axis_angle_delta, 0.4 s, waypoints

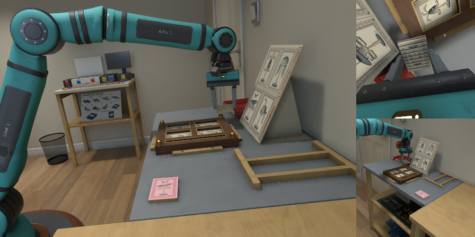R 826 292 68, 0 0 -100, -100 7 0, 57. Camera 801 -584 293, -16 95 -28, 99 14 -11

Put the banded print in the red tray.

position: 6.9 9.6 -0.1; rotation: 0.18 -0.01 0.98 1.9; gripper: 5.1
